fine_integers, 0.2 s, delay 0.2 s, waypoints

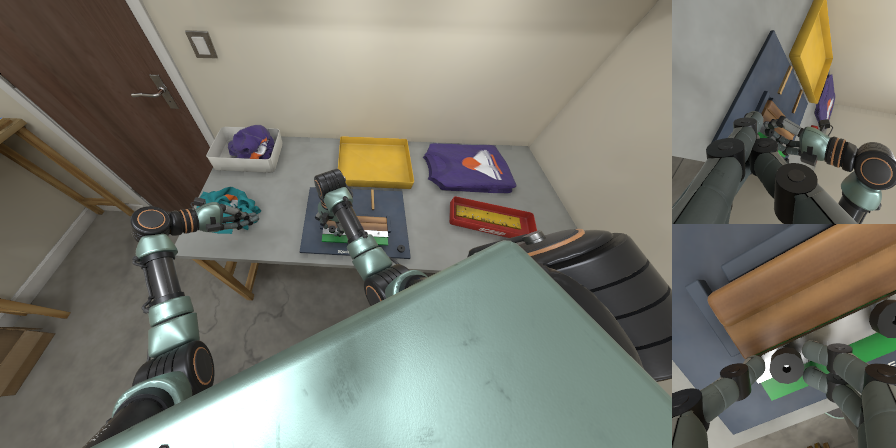R 504 -192 857, -1 0 -100, -78 -62 1, 29, tips 0 -24 145, 12 22 146, -12 23 146. L 573 37 1008, 18 -85 -50, 10 -49 87, 0, tips 0 -27 140, 12 -26 158, -12 -18 153. Base. Camera 117 -29 1554, 48 -23 -85, -42 -91 0
50375,-19228,85742,28231,-13681,-54,2925,0,-2373,14513,1151,2246,14637,-1152,2277,14614,57277,3653,100766,20830,2183,1260,0,0,-2662,14002,1152,-2600,15787,-1152,-1790,15344,0,0,0

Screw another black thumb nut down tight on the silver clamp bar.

50179,-19123,85765,31400,382,-74,2928,0,-2307,14508,1151,2165,14625,-1151,2290,14609,57267,3629,100772,20765,2126,1227,0,0,-3279,13510,1151,-2045,15593,-1151,-1379,15252,-3,-19,5
